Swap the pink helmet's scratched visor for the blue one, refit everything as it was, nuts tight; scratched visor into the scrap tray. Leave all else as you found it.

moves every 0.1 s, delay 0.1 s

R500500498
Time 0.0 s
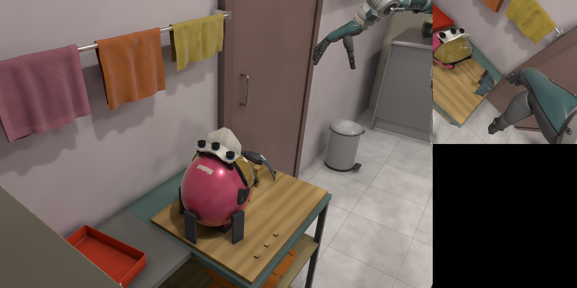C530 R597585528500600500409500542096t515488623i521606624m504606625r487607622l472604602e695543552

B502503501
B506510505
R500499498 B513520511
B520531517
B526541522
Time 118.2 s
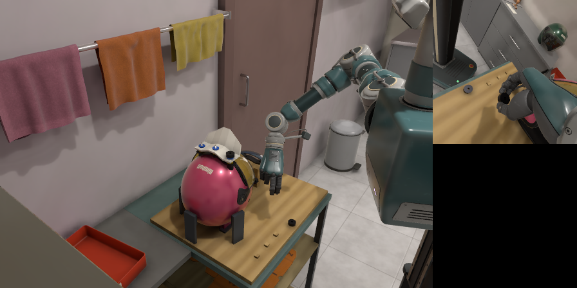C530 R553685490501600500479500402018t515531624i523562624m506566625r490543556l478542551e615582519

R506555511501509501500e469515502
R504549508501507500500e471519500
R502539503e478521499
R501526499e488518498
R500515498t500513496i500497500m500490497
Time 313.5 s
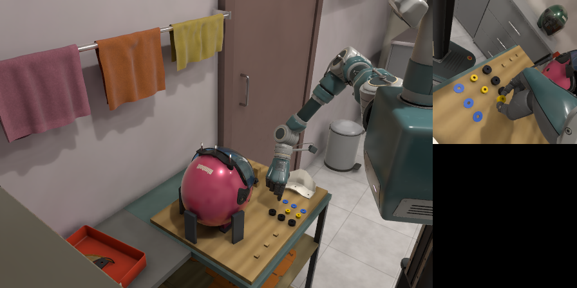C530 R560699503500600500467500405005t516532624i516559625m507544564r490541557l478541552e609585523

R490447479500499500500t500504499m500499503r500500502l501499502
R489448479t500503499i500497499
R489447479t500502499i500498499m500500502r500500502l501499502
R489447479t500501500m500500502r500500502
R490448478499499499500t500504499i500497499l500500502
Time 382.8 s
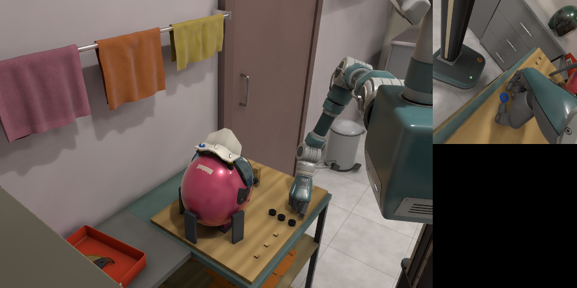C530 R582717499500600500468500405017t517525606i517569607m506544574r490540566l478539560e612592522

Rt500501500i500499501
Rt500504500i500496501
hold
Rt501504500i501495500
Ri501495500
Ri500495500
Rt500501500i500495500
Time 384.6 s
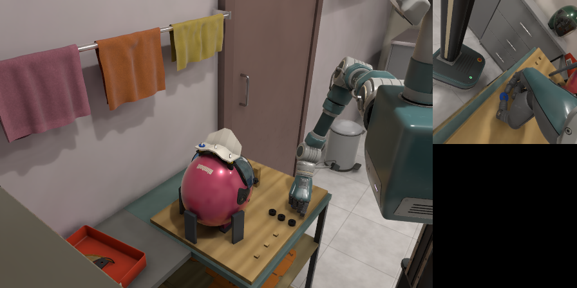C530 R582717499500600500468500405007t518531606i518562608m506544569r490540561l479539555e612592522

R501495500m500500497r500501498l500501499
R500487500
R498472498
R495459495m500501499r499501499l500501499
R488451492501498500500
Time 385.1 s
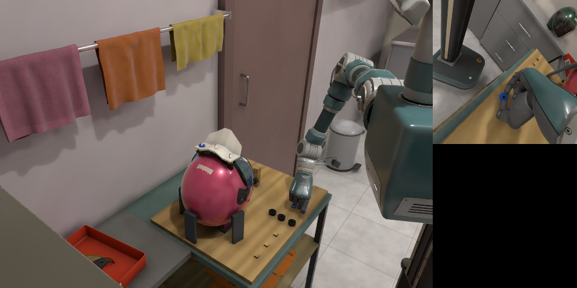C530 R582712499500600500468500405007t518531606i518562608m506544565r490541559l479540553e612587522

R481450488500496500500
R477451486500495500500
R477451486499495500500
R476451485499495500500
R476451485500495500500
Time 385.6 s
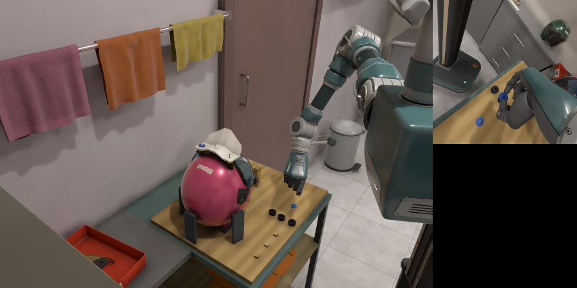C530 R573687494500600500474500403007t518531606i518562608m506545564r490542558l478541552e612566521

R476452485500494500500
R476451485500494500500
R476451485499495500500
R476452485499495500500
R475453485500495500500
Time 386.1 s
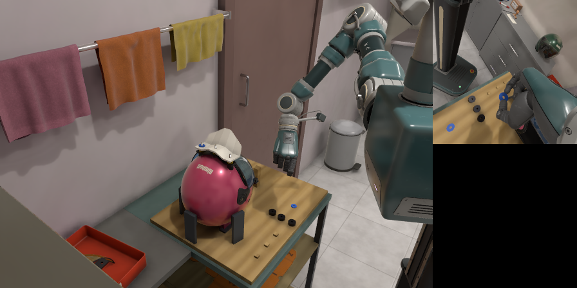C530 R560661487500600500484500401007t518531606i518562608m506545564r490542558l478541552e612551517

R473454486500494500500
R469456486500492500500
R464460487500491500500e485505504
R461467489500490500500e474508506
R460474490499489500500e466509506
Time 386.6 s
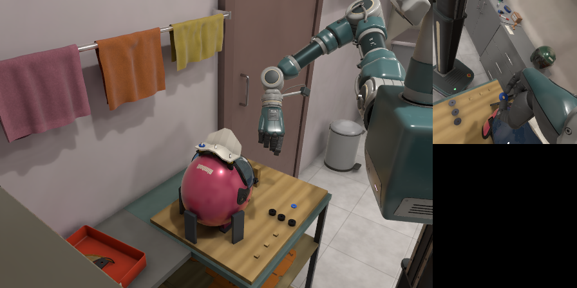C530 R545639480500600501496501400007t518531606i518562608m506545564r490542558l478541552e609548516

R459479493499488501500e459503502
R456484497500487501500e451496496
R453488500500486501500e448498493
R452494509500484501500e445504491
R452499518500483501500
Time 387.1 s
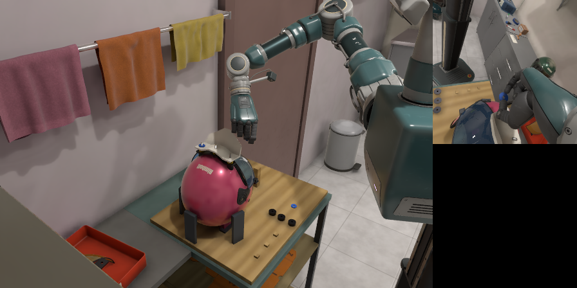C530 R522629478501600500518500402007t518531606i518562608m506545564r490542558l478541552e586548516

R455502523500484501500
R461505521500486501500t500503499i500495497r500501499
R475508514501491501500
R489510506501495500500
R498506501
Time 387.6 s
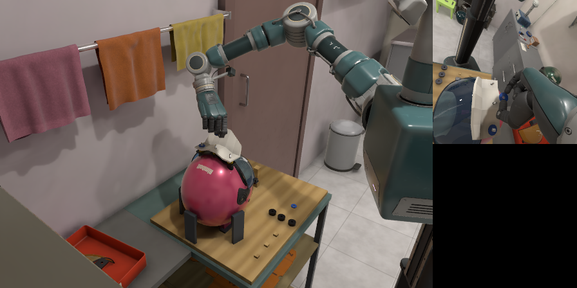C530 R501631488500600500542499409008t518531607i518562608m506545564r490542557l478541552e562551509

R500503499
hold
hold
hold
hold
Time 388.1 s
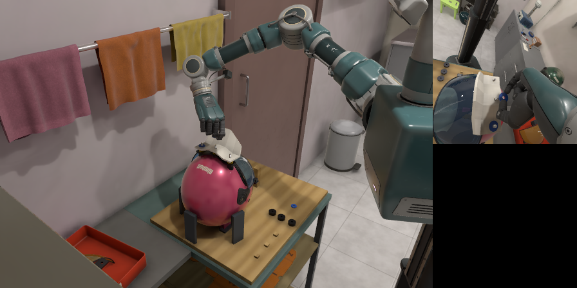C530 R500633488500600500544500410008t518531607i518562607m506545564r490542557l478541552e560552508

R502499499
R503499499
hold
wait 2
R501504497
R501509496
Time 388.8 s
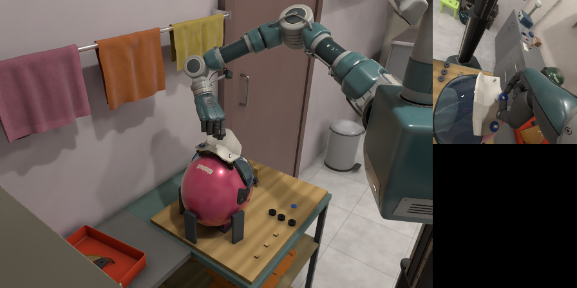C530 R500633488500600500544500410008t518531607i518562607m506545564r490542557l478541552e560552508

R501513496
R500514496
R500512497
R501509498
R502505499
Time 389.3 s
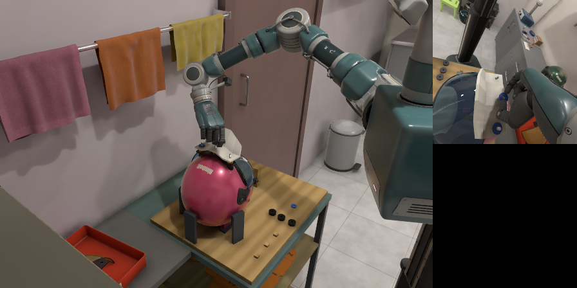C530 R500639487501600500544500410008t518531607i518562607m506545564r490542557l478541552e558554508

R502504499
R501502498
hold
hold
Ri501496499
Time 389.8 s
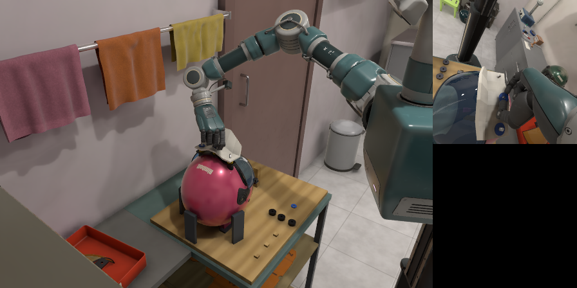C530 R500641487500600500544500410008t518531607i518562607m506545564r490542557l478541552e558555508

R501500499
R501502499
R501504499
R501505499
R501504499
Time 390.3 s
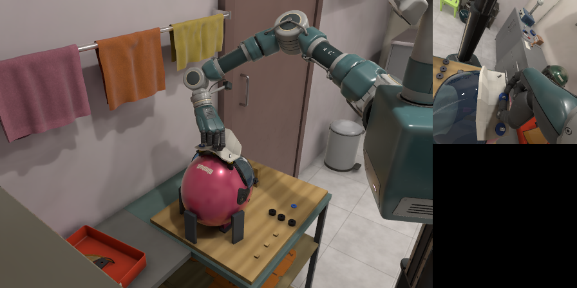C530 R500642487500600500544500410008t518531607i518562608m506545564r490542557l478541552e558556508

R501502498
hold
hold
hold
Rt500502499i500498499
Rt500500501i500499500
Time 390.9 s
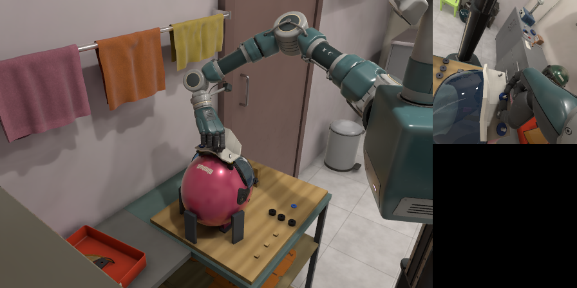C530 R500643487500600500544500410008t518531607i518562608m506545564r490542557l478541552e557556508

Rt500499500i500501500
Rt500498500i500502500
Rt500497500i500503500
Rt500497500i500504500
Rt500496500i499508500m500499504r500498502l500499502
Rt499497500m500500506r500499504l501498503
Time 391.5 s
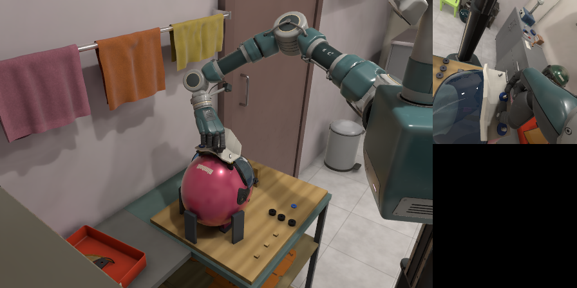C530 R500643487500600500544500410012t518528607i518564608m506545564r490542557l478541552e557556508

Ri498506500m500500506l500499505
Rm500500505r500500502
Rm500499504r500500502l500500503
Rr500500502
R501496499i499499500r500500502l501500502
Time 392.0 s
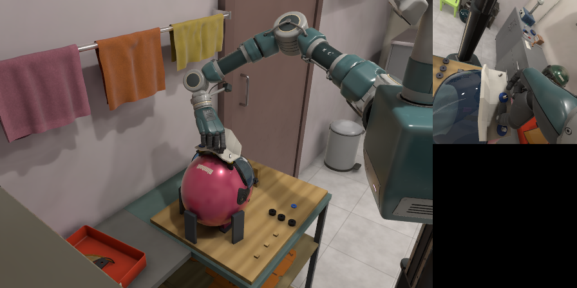C530 R500643487500600500544500410018t517525607i517572607m506544573r490541562l478539558e557556508

R501489499i500498500r500500502e501494498
R502479499t500500499r500500502
R502470498i500498500
R510471493500503501500r500499501
R525478483500509500500r500499501
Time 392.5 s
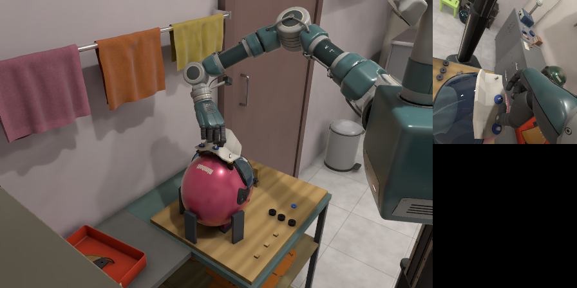C530 R500636487500600500544500410017t517525606i517570607m506543574r490541565l479539560e559553508

R539488477500514500500e545491517
R548494474500516500500
R552500478499517500500e563517524
R554506486499517499500e569537525
R547511495499515499500e564548520
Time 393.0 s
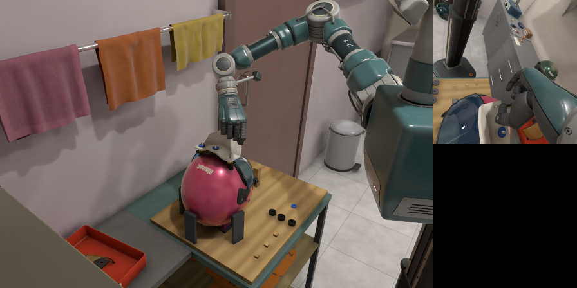C530 R519630478500600501522501402017t517525606i517569608m506543574r490540566l479539560e584551517

R535512500500511500500
R524511500500507500500
R521511500500505499500e535582501
R522513504500506499500e534584492
R530522511500509499500e542582480
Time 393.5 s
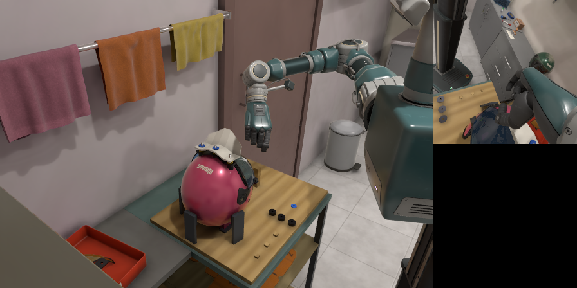C530 R536635477499600500504500400017t517525606i517569608m506543574r490540566l479539560e609582523

R535531514500510500500e547572471
R536540516500509500500e546555468
R531544517501508500500
R525546518501507499500
R521548519501506499500
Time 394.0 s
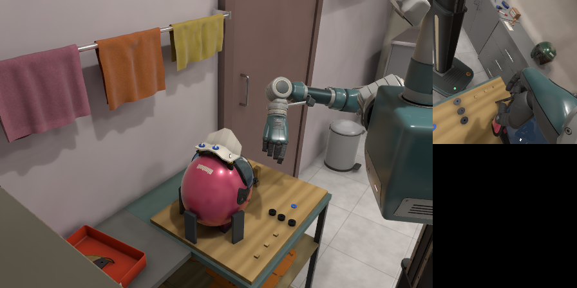C530 R552652485499600500488500401017t517525606i517569608m506543574r490540566l479539560e631615509

R519549519500505500500
R520549519500505500500
R520548519501505500500e514515480
R520548519501505500500
R519548519501505500500
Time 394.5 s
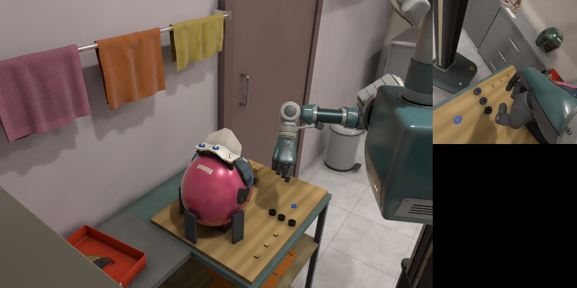C530 R563677495500600500478500402017t517525606i517569608m506543574r490540566l479539560e642623498

R519548519501505500500
R518546518500505500500
R517543517500505500500
R513532512
R509520507501502500500
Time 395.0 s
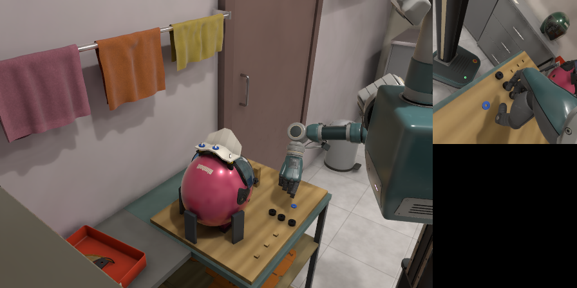C530 R573701505500600499469499405017t517525606i517569608m506543574r490540566l479539560e644629492

R504509503
hold
hold
hold
hold
hold
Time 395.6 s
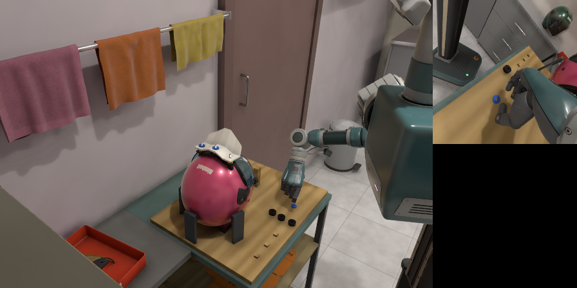C530 R576707507500600500468500405017t517525606i517569608m506543574r490540566l479539560e643631491

R498499500
hold
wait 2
R499504498
R499510497
R499519496
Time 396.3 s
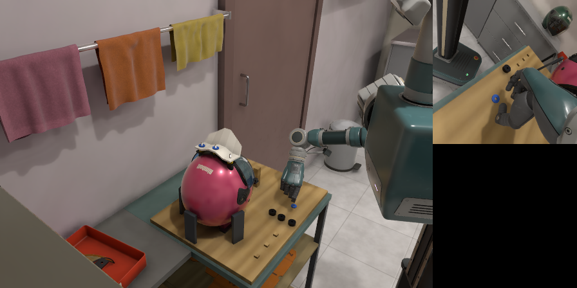C530 R575707507500600500468500405017t517525606i517569608m506543574r490540566l479539560e643631491

R499524496
R499521497
R500514498
R500507499
hold
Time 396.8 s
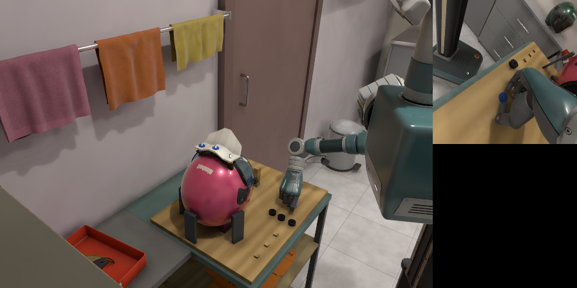C530 R575717506500600500468500405017t517525606i517569608m506543574r490540566l479539560e639635489

R500500500
Ri500500501
Rt500500501
R500501500
R500502500i500500501
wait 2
Rt500505500i500496501
hold
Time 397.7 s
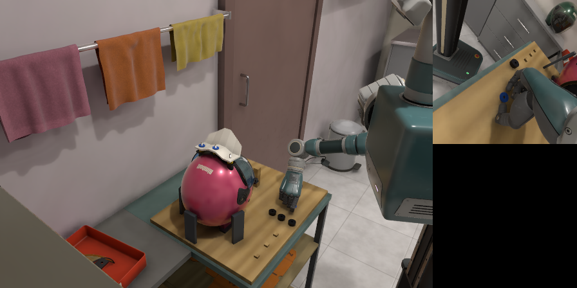C530 R575717506500600500468500405017t517525606i517569607m506543574r490540566l479539560e639635489

hold
Rt501502500i501495500
hold
Rt501502500i501495500
hold
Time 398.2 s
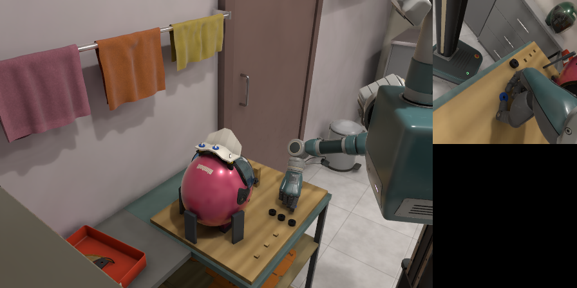C530 R575717506500600500468500405010t517530606i518565607m506543574r490540566l479539560e639635489

Rt500502501i500496501
Rt500502501i500496501
Rt500503500
Rt500504499i500495500
Rt500501499i500498499
Rt501503498i501496498m500500497r500500497l500500497
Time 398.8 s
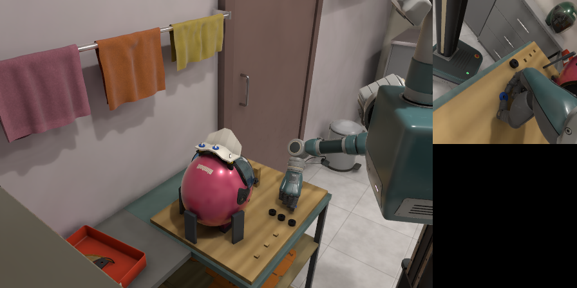C530 R575717506500600500468500405007t517531607i518562608m506543574r490540566l479539560e639635489

hold
Rm500500497r500500497
Rm500500497r500500497l501501498
hold
Rm500500497r500500497l501501498
hold
R501498500m500500497r500501498l500500498
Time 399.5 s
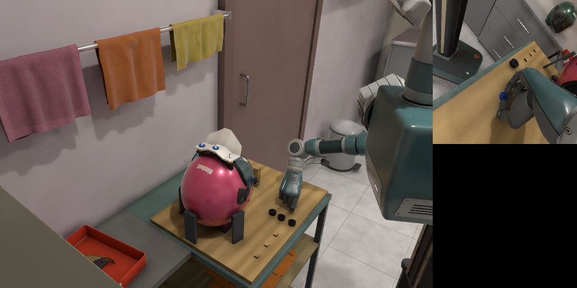C530 R575717506500600500468500405007t518531606i518563607m506543568r490540560l479540555e639635489

R501490500
R499476498500501500500
R496461495500502500500m500501499r500501499l500501499
R492452490500503500500
R486448485500505500500
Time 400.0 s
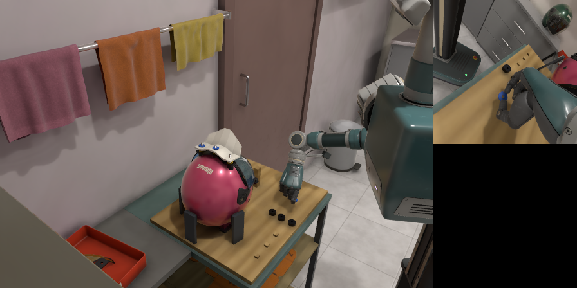C530 R574706505500600500466500406007t518531606i518562607m506544565r490541558l478541553e643632490

R482449481500507500500
R480449480500507500500
R480450480499507500500
R480449480499507500500
R480450480500508500500
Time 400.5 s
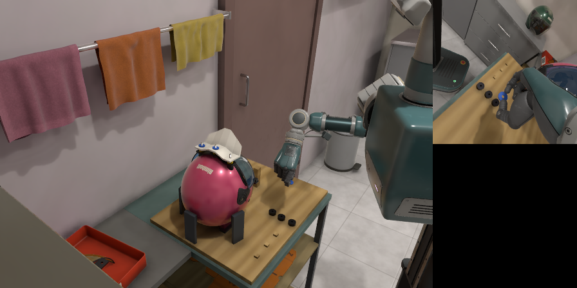C530 R564680496500600500455500411007t518531606i518562607m506544565r490542558l478541553e647627491

R480450479500508500500
R480450479499507500500
R480450480499507500500
R479451480500508500500
R476452480500510500500
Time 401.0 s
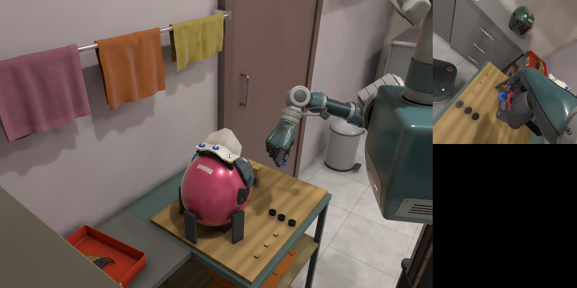C530 R554654486500600500444500417007t518531606i518562607m506544565r490542558l478541553e643624496

R470455481499512500500
R464459483499514500500e468477530
R459465485499516500500e466469532
R455472487499518500500e465462531
R455481491499520500500
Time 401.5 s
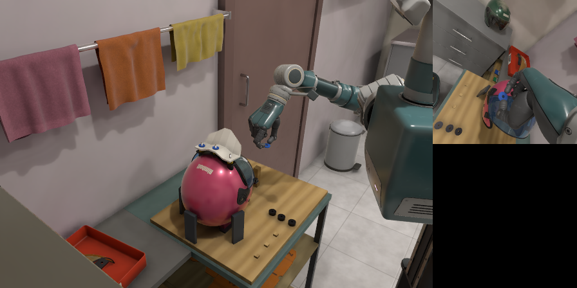C530 R536633478500600500426500433007t518531606i518562607m506544565r490542558l478541553e628614511

R460489495500521501500
R467497499500521501500
R473502502500520501500
R477506504499520501500
R480509505499520501500
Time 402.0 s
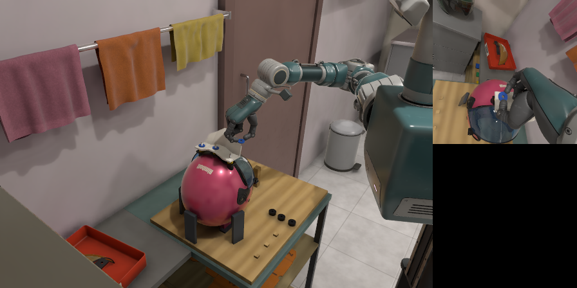C530 R518630477500600500407501463007t518531606i518562607m506544565r490542558l478541553e614593521

R484512504500517500500
R490513502500512500500
R496511500500506500500
R499507500
R500502499501501501500
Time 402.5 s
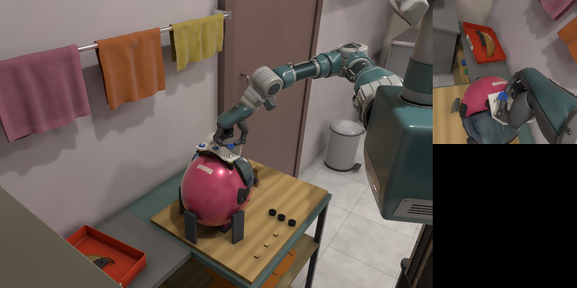C530 R512636479500600500401500484007t518531606i518562607m506544565r490542558l478541553e609580523

hold
R501500498
hold
hold
hold
